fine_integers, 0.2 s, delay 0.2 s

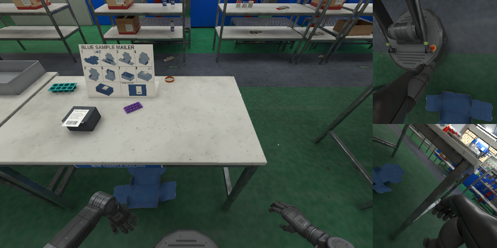R 240 -399 621, 24 11 -96, 87 41 26, 52, tips 15 13 125, 21 80 126, 4 80 126, -12 80 122, -27 83 110. L 274 328 572, 48 35 -80, 58 55 59, 30, tips 55 -104 74, 27 -143 97, 4 -154 102, -18 -145 97, -40 -122 85. Base. Head 0 46. Camera 81 0 1405, 68 0 -74, 0 -100 0
24037,-39875,62072,15914,25156,3356,5163,1458,1333,12470,2137,7964,12582,374,8029,12560,-1249,8033,12200,-2709,8309,10959,27427,32831,57178,11046,24857,7785,2960,5518,-10367,7434,2655,-14294,9697,390,-15360,10214,-1760,-14528,9741,-3952,-12249,8492,0,0,0,13,8017

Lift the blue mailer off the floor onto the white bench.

24050,-39892,62068,15909,25156,3357,5198,1471,1311,12470,2132,7907,12582,449,8082,12556,-1245,7984,12201,-2703,8326,10956,27620,30699,53896,12955,23389,8473,2915,5486,-10381,7443,2665,-14342,9658,391,-15358,10217,-1756,-14566,9722,-3947,-12198,8538,1,0,0,25,8006
